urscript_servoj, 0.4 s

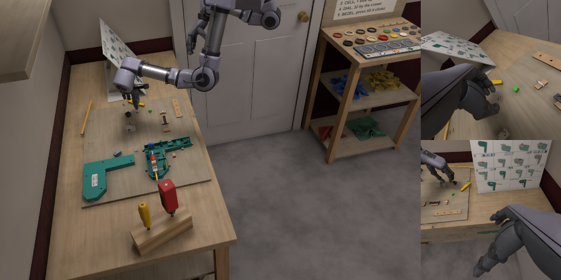R joints -29 1 136 -157 91 -165, 222 -64 1049, -37 43 -82, 92 6 -38, 96, tips 15 -12 123, 26 105 124, 5 106 125, -16 106 122, -40 102 103. L joints 3 22 96 55 -81 -63, 432 297 943, 0 -1 -100, -42 91 -1, 26, tips 15 -27 124, 22 -67 125, 5 -69 125, -11 -40 65, -27 -38 59. Torso joints 730. Base. Camera -216 1402 1846, 20 -71 -68, -97 -24 -4
servoj([-0.5046, 0.0206, 2.3802, -2.7366, 1.5841, -2.8844]) # right
rq_move(0) # right
set_thumb([0.015, -0.012, 0.123]) # right
set_index([0.026, 0.105, 0.124]) # right
set_middle([0.005, 0.106, 0.125]) # right
set_ring([-0.016, 0.106, 0.122]) # right
set_little([-0.040, 0.102, 0.103]) # right
servoj([0.0452, 0.3754, 1.6766, 0.9641, -1.4121, -1.1062]) # left
rq_move(185) # left
set_thumb([0.015, -0.027, 0.124]) # left
set_index([0.022, -0.067, 0.125]) # left
set_middle([0.005, -0.069, 0.125]) # left
set_ring([-0.011, -0.040, 0.065]) # left
set_little([-0.027, -0.038, 0.059]) # left
set_torso([0.730])
set_base([0.000, 0.000, 0.0000])

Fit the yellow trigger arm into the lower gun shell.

servoj([-0.5032, 0.0225, 2.3791, -2.7337, 1.5846, -2.8825]) # right
servoj([0.3327, 0.1720, 1.3367, 0.8139, -1.7163, -1.5889]) # left
rq_move(177) # left
set_thumb([0.015, -0.025, 0.124]) # left
set_index([0.022, -0.069, 0.125]) # left
set_ring([-0.011, -0.040, 0.066]) # left
set_little([-0.027, -0.038, 0.060]) # left
set_base([0.000, 0.000, 0.0001])
